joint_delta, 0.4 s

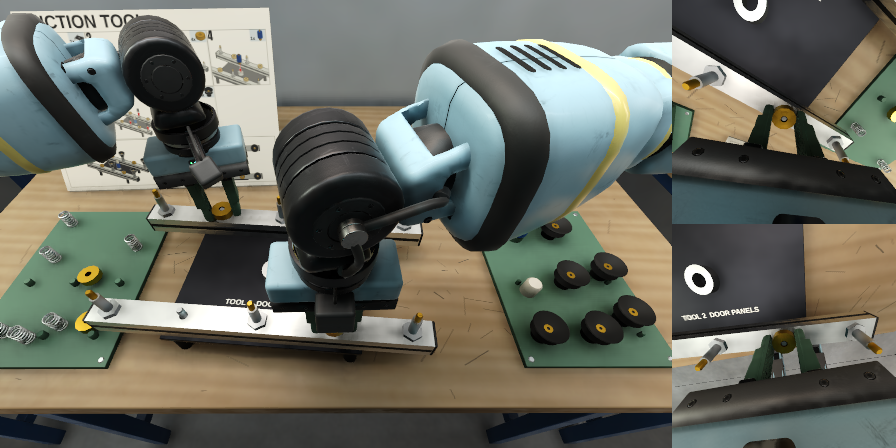R joints 129 14 -93 119 -82 85 103, 346 2 940, 0 0 -100, 3 -100 0, 29. L joints 119 37 -85 100 91 -95 -102, 519 170 940, 0 0 -100, -26 97 0, 29. Torso joints 383. Base. Head 0 50. Camera 200 0 1282, 65 0 -76, 0 -100 0

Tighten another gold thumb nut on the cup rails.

R500500500500500500505515 L501497498499498497496515
